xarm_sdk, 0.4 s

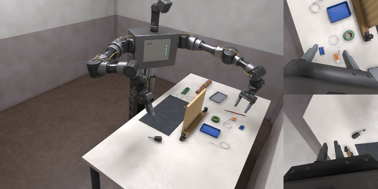R 654 -245 272, 55 23 -80, -78 -19 -59, 22. L 634 470 156, 9 -41 -91, -100 -6 -7, 81. Base. Camera 1539 -681 1031, -78 32 -54, 35 94 6
right.set_servo_cartesian([654.0, -245.5, 272.4, -143.6, 4.3, -73.2])
right.set_gripper_position(173)
left.set_servo_cartesian([633.9, 469.6, 156.3, -175.8, -24.6, -88.0])
left.set_gripper_position(627)
base.move(0.0, 0.0, 0.0)

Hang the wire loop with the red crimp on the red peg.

right.set_servo_cartesian([653.0, -245.2, 272.7, -143.6, 4.3, -73.2])
right.set_gripper_position(177)
left.set_servo_cartesian([605.6, 484.9, 165.3, -179.7, -2.1, -86.4])
left.set_gripper_position(849)
base.move(0.1, 0.0, 0.0)
